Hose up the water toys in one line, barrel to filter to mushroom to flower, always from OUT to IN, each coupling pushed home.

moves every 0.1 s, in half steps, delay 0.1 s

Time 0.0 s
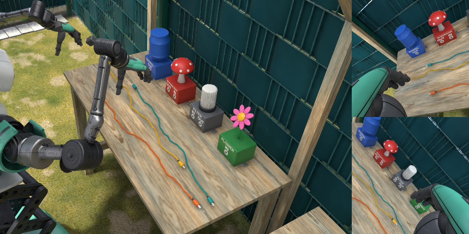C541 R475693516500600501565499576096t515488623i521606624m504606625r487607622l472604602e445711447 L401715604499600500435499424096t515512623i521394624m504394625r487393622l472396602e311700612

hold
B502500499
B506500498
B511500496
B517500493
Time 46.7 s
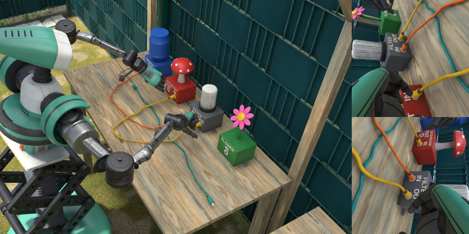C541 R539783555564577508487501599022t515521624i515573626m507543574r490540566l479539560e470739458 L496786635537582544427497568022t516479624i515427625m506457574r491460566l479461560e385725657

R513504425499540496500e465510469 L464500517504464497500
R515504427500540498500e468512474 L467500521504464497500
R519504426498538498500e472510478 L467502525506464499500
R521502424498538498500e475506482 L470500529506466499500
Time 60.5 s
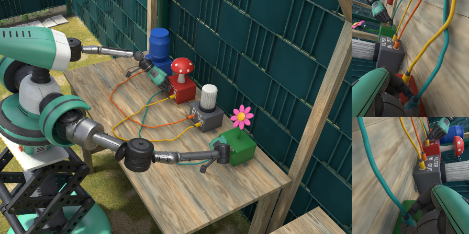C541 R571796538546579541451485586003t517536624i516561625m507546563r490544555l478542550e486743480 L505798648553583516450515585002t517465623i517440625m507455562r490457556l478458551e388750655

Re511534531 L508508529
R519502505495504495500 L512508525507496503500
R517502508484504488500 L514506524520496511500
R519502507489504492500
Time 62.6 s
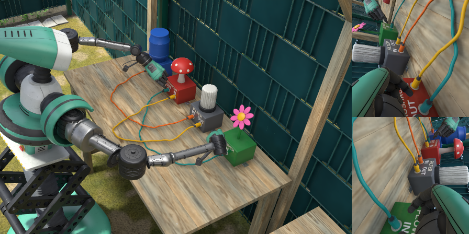C541 R567786536554579530452500588022t516521624i516573626m506543573r490540563l478539558e480741469 L501788646547584528449501586022t516479624i515427626m507456573r490459564l478460557e385737658

R500500500r500500502l500500501 Lr500500502l501500501
Ll501500501
Rm500500501 L500498498
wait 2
L500498500l500501501
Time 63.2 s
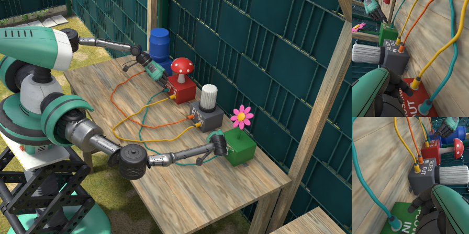C541 R567786536553579530452499588022t516521624i516573626m506543574r490540566l478539560e480741469 L501788646547584528449501586022t515479624i515427626m507456574r490459566l479461559e385737658

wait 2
R478484487 L478484487e479478511
R456468474 L453468473e459460520
R433452459 L431452460
R422444455 L422446453
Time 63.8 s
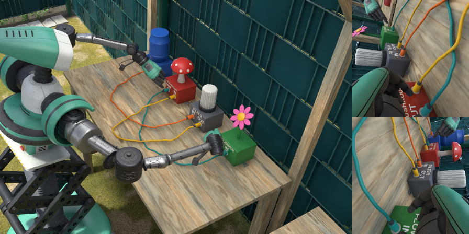C541 R562782533553579530452499588022t516521624i516573626m506543574r490540566l478539560e476740464 L496784642547584528449501586022t515479624i515427626m507456574r490459566l479461560e381733660

R420446453 L422448453
R427450456 L429452456500500502500e441454511
R440460464 L440462464e450458505
R456470474 L455470472e462474504
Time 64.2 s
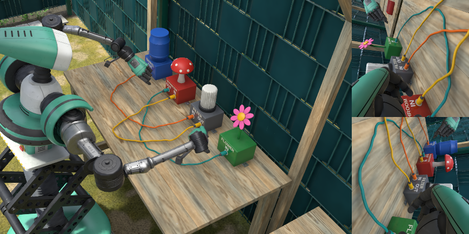C541 R544771522554579530452500588022t516521624i516573626m506543574r490540566l478539560e460735450 L478773632547583528449500586022t515479624i515427626m507456574r490459566l479461560e365721664

R476484487 L478482485
L493494495
R502500500
hold
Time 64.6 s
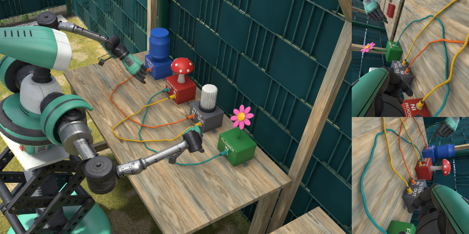C541 R541769521553579530452499588022t516521624i516573626m506543574r490540566l478539560e457735448 L475771630547584528448500586022t515479624i515427626m507456574r490459566l479461560e363720664

hold
hold
hold
hold
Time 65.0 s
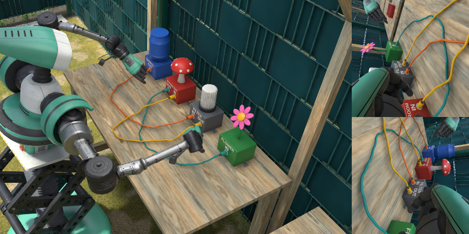C541 R541769521553579530452499587022t516521624i516573626m506543574r490540566l478539560e457735448 L475770630547584528449500586022t515479624i515427626m507456574r490459566l479461560e363720664

hold
hold
hold
hold
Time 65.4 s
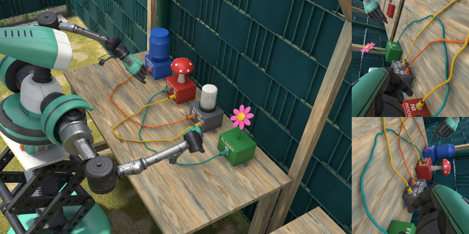C541 R542769521553579530452499587022t516521624i516573626m506543574r490540566l478539560e457735448 L476771630547584528449500586022t515479624i515427626m507456574r490459566l479461560e363720664

hold
hold
hold
hold
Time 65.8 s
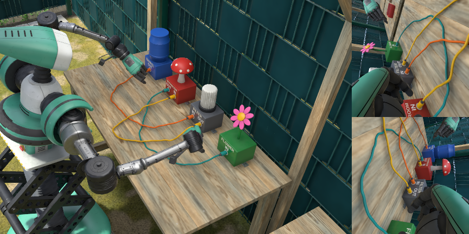C541 R542769521553579530452499587022t516521624i516573626m506543574r490540566l478539560e457735448 L476771630547584528449500586022t515479624i515427626m507456574r490459566l479461560e363720664

done
